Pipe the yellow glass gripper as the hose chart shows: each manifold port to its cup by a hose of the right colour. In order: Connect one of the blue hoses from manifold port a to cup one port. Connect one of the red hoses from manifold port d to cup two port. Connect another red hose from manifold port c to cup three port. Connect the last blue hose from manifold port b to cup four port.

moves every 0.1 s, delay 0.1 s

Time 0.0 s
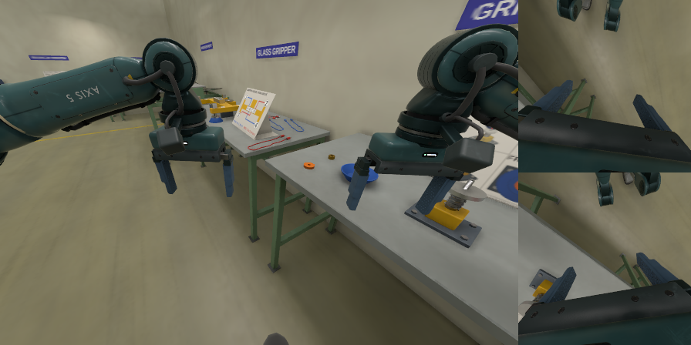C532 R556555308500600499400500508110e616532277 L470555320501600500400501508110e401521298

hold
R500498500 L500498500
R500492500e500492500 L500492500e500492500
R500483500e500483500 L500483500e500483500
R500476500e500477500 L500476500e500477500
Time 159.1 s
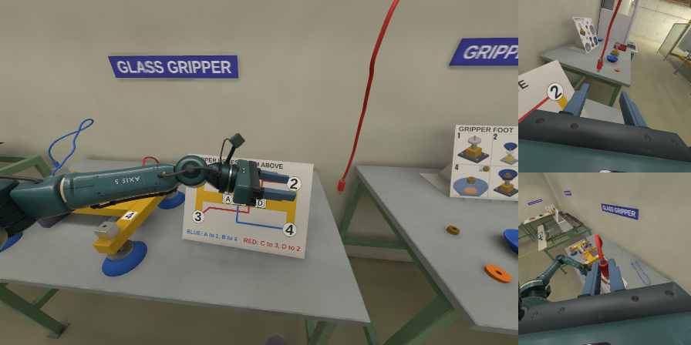C532 R572452325422533554557500582014e613501261 L519560332597524509509500400056e396547299

hold
hold
hold
hold
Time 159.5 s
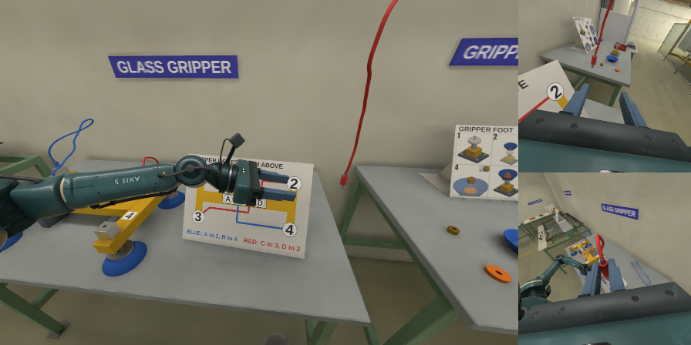C532 R572452325422533554557500582014e613501261 L519560332597524509509500400056e396547299

hold
hold
hold
hold
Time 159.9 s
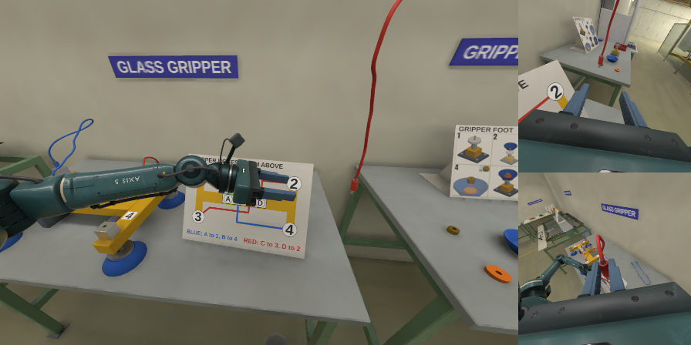C532 R572452325422533554557500582014e613501261 L519560332597524509509500400056e396547299

hold
hold
hold
hold
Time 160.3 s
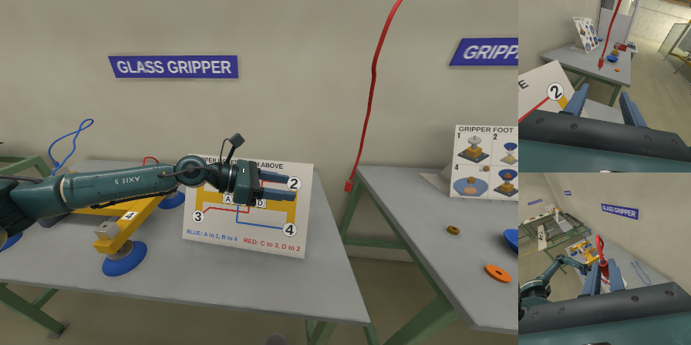C532 R572452325422533554557500582014e613501261 L519560332597524509509500400056e396547299

hold
hold
hold
hold
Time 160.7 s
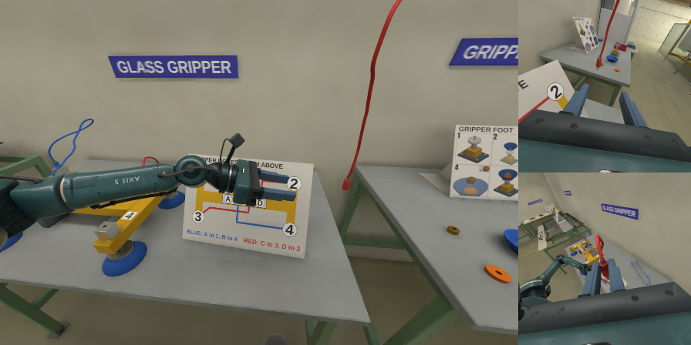C532 R572452325422533554557500582014e613501261 L519560332597524509509500400056e396547299

hold
hold
hold
hold
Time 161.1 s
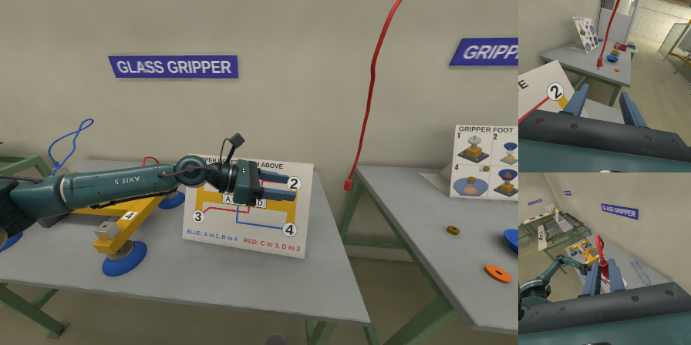C532 R572452325422533554557500582014e613501261 L519560332597524509509500400056e396547299

L502500501
L513501503
L527502506500500500503e524491517
R501500501 L541503510
L549504513500499500494
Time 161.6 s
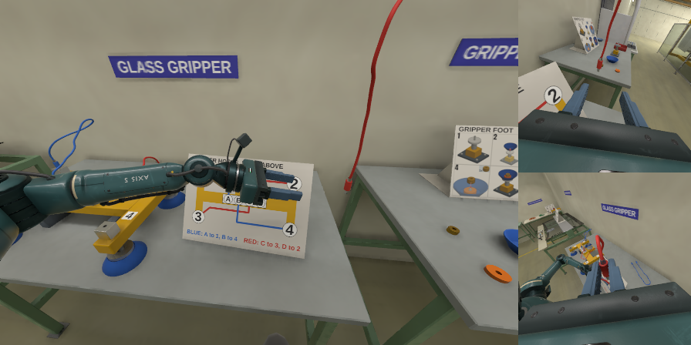C532 R572452325422533554557500582014e613501262 L526561333597524509509500400059e404545305

L553505513
L551503512501500499496
L541503510
L529503508
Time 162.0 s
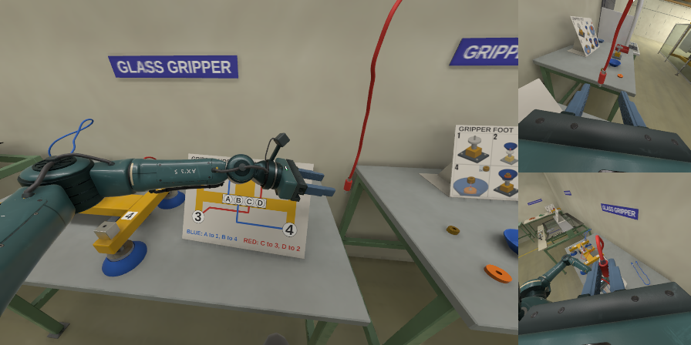C532 R572452325422533554557500582014e613501262 L547562339597523509509500400052e423545312

L515501504
L505500501
hold
hold
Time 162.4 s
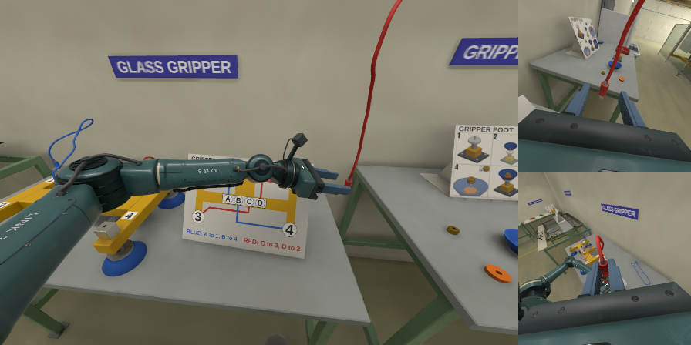C532 R572452325422533554557500582014e613501262 L553563340597523509509500400052e427545313

L508500501500500499490
L515500501500500497483
L518500501500500497500
L514500501500500498460
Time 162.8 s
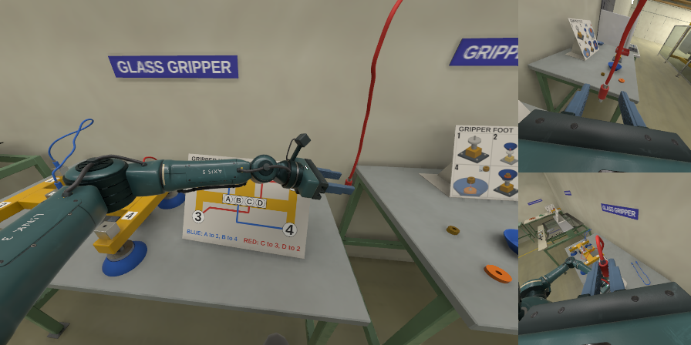C532 R572452325422533554557500582014e613501262 L557563340597521509509500400052e432547314

L508499501500499498460
L503500501500499499460
L500500501500500500461
hold
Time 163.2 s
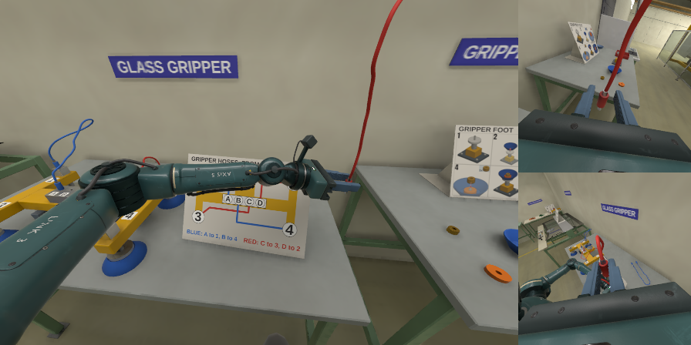C532 R572452325422533554557500582014e613501262 L560563341598519510510500400026e434548314

hold
L500500500
hold
R499501501500501500500 L497500500
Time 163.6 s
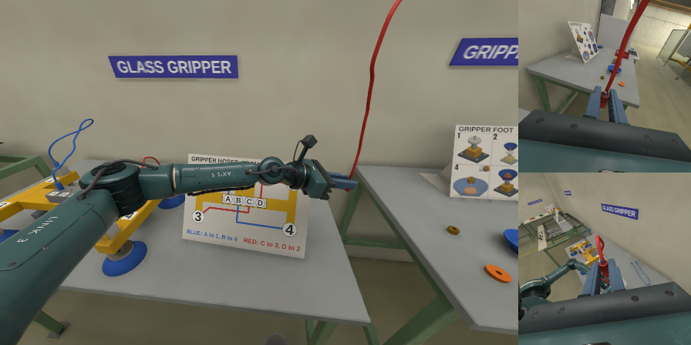C532 R572452325422533554557500582014e613501262 L560563341598519509509500400015e434548314

R492511507500504500500e509508495 L484499501500499500500
R484524515500508500500 L467497502500497500500
R476537523500512501500 L450496502500496501500
R471545528500515501500 L439495502500495501500
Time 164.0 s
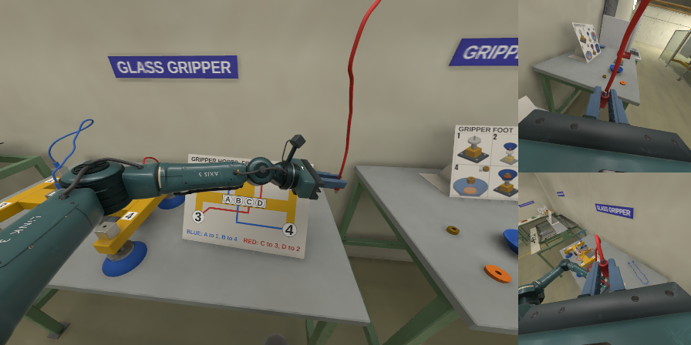C532 R566461330428533562565500576014e618507260 L547562341597520513513500401015e422545312

R469549530500516500500 L433495503500495501500
R468549530500516500500 L433495503500495501500
R469549530500517500500 L433495503499495501500
R469550530500517501500e498500504 L433495503499495501500
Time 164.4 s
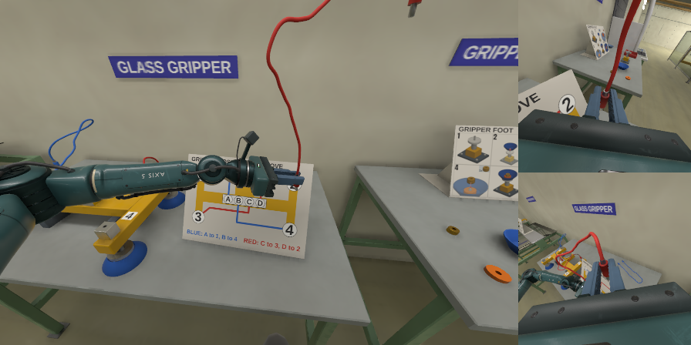C532 R553481343445533577581500558014e622513259 L520560343596521521521500402015e398545301

R469549529500516501500 L433495503500495501500
R469549529500516500500 L433495502500495501500
R470549530500517500500 L433495503500495501500
R470549529500517501500 L432495503500495501500
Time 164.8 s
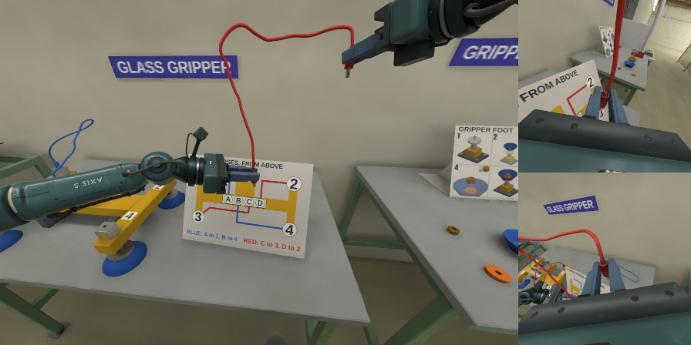C532 R540502355464533587592500538014e617511266 L492558344593522528529500404015e380549283

R470548529500517501500 L432496503499495501500e472499454
R470548529501517501500 L432495503499495501500e477494456
R470548529501517500500 L432494504500495501500e482493459
R470549528500516500500 L433495503500496501500e486493462
